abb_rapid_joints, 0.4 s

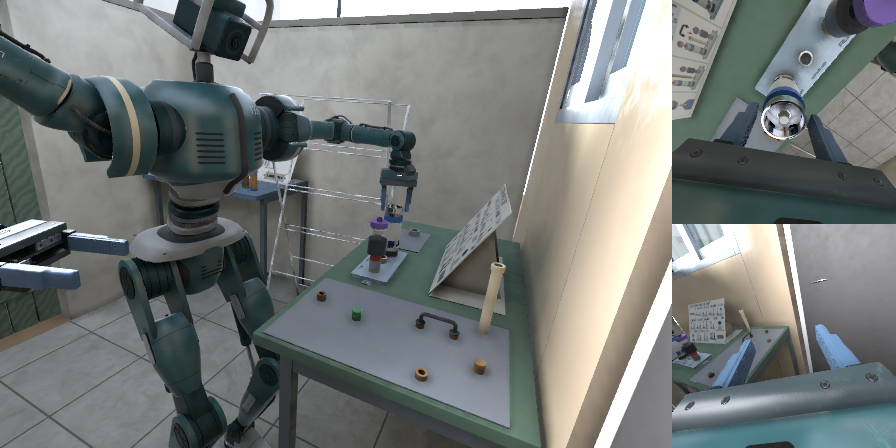R joints -9 128 -64 130 71 76 3, 319 -362 265, 82 57 -4, 57 -82 0, 80. L joints 99 101 -101 115 88 -89 -41, 311 479 174, 1 -1 -100, -83 -56 -1, 66. Torso joints 405. Base. Camera 766 -505 458, -54 78 -31, 81 59 7
T_ROB_R: MoveAbsJ [-8.8,127.7,-64.0,129.6,71.1,75.9,2.6], vmax, fine, tool0;
T_ROB_R: g_MoveTo 79.6;
T_ROB_L: MoveAbsJ [99.3,100.7,-100.6,115.2,88.1,-88.6,-41.5], vmax, fine, tool0;
T_ROB_L: g_MoveTo 65.6;
Set_torso [405.0];
Set_base [0.0,0.0,0.0];

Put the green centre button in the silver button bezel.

T_ROB_R: MoveAbsJ [-8.9,127.6,-63.9,129.5,71.1,75.9,2.7], vmax, fine, tool0;
T_ROB_L: MoveAbsJ [100.6,97.0,-95.8,118.2,91.3,-94.0,-34.8], vmax, fine, tool0;
